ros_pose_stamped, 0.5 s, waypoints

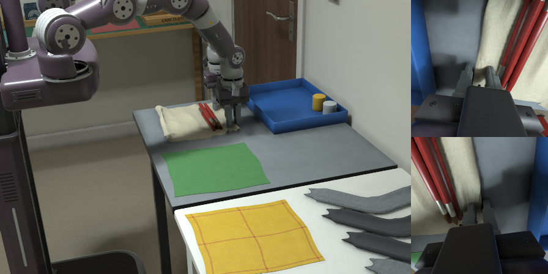R 544 -51 13, 0 3 -100, 100 0 0, 16. L 545 91 15, 0 -3 -100, -100 0 0, 28. Base. Camera 70 -1647 766, 21 88 -43, 97 -25 -5
right_pose: {position: {x: 0.5444, y: -0.0511, z: 0.0135}, orientation: {x: -0.706, y: -0.708, z: -0.011, w: 0.011}}
right_gripper: {position: 0.0159}
left_pose: {position: {x: 0.5449, y: 0.0914, z: 0.0147}, orientation: {x: 0.706, y: -0.708, z: 0.013, w: 0.011}}
left_gripper: {position: 0.0279}
base: {forward: 0.0000, left: 0.0000, turn_left: 0.000}

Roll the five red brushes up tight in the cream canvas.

right_pose: {position: {x: 0.5447, y: -0.0509, z: 0.0118}, orientation: {x: -0.706, y: -0.708, z: -0.013, w: 0.013}}
right_gripper: {position: 0.0065}
left_pose: {position: {x: 0.5430, y: 0.0919, z: 0.0127}, orientation: {x: 0.706, y: -0.708, z: 0.015, w: 0.008}}
left_gripper: {position: 0.0198}
base: {forward: 0.0005, left: 0.0000, turn_left: 0.000}
